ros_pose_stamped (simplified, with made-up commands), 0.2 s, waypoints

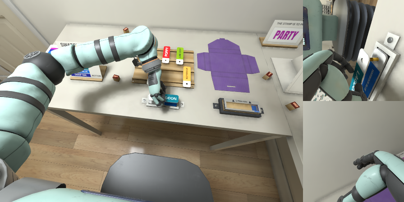R 488 -147 352, 58 70 -42, 78 -62 3, 81, tips 13 -10 103, 18 89 104, 3 90 105. L 403 1 44, -4 -55 -83, 100 -2 -4, 16, tips 14 -19 91, 14 -58 92, 5 -37 58. Base. Camera 183 10 459, 44 9 -90, 13 -99 -3
right_pose: {position: {x: 0.4876, y: -0.1475, z: 0.3518}, orientation: {x: -0.754, y: -0.373, z: -0.493, w: 0.221}}
right_gripper: {position: 0.0806}
right_thumb: {thumb_x: 0.0126, thumb_y: -0.0103, thumb_z: 0.1033}
right_index: {index_x: 0.0178, index_y: 0.0890, index_z: 0.1043}
right_middle: {middle_x: 0.0034, middle_y: 0.0896, middle_z: 0.1053}
left_pose: {position: {x: 0.4025, y: 0.0012, z: 0.0436}, orientation: {x: 0.679, y: 0.675, z: -0.218, w: 0.191}}
left_gripper: {position: 0.0155}
left_thumb: {thumb_x: 0.0139, thumb_y: -0.0193, thumb_z: 0.0906}
left_index: {index_x: 0.0140, index_y: -0.0582, index_z: 0.0918}
left_middle: {middle_x: 0.0054, middle_y: -0.0367, middle_z: 0.0584}
base: {forward: 0.0000, left: 0.0000, turn_left: 0.000}

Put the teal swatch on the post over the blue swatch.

right_pose: {position: {x: 0.4876, y: -0.1476, z: 0.3517}, orientation: {x: -0.754, y: -0.373, z: -0.493, w: 0.221}}
left_pose: {position: {x: 0.4024, y: 0.0016, z: 0.0331}, orientation: {x: 0.676, y: 0.680, z: -0.215, w: 0.185}}
left_gripper: {position: 0.0130}
left_thumb: {thumb_x: 0.0138, thumb_y: -0.0209, thumb_z: 0.0897}
left_index: {index_x: 0.0141, index_y: -0.0550, index_z: 0.0907}
left_middle: {middle_x: 0.0054, middle_y: -0.0366, middle_z: 0.0588}
base: {forward: 0.0001, left: 0.0000, turn_left: 0.000}
